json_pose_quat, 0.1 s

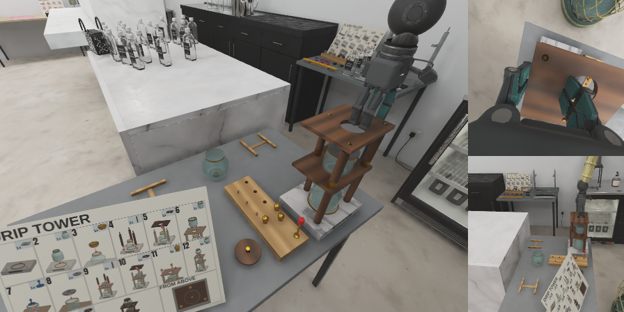R 426 -529 1099, 1 0 -100, 44 90 1, 60. Camera 480 78 1382, 39 -67 -64, -87 -50 0
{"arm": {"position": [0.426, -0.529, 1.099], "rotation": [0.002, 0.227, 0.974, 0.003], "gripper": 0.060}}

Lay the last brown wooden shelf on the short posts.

{"arm": {"position": [0.426, -0.529, 1.095], "rotation": [0.004, 0.227, 0.974, 0.004], "gripper": 0.051}}
